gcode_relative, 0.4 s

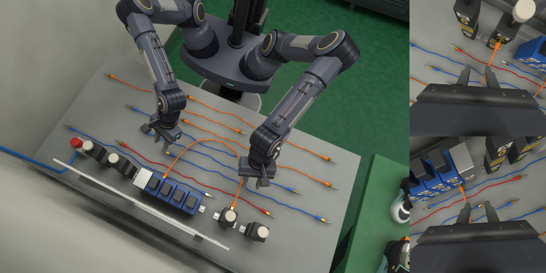R 604 -46 163, 38 -12 -92, -31 -95 -1, 34. L 605 307 174, 37 13 -92, 34 -94 1, 34. Base. Camera 812 226 1060, -32 -15 -94, -43 90 0

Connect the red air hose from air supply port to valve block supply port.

T1 G91 G1 X-0.3 Y-36.2 Z-3.2 A0.1 B-0.2 C-16.5 S34.0
T2 G91 G1 X1.9 Y18.6 Z-7.1 A0.1 B0.0 C14.8 S33.9
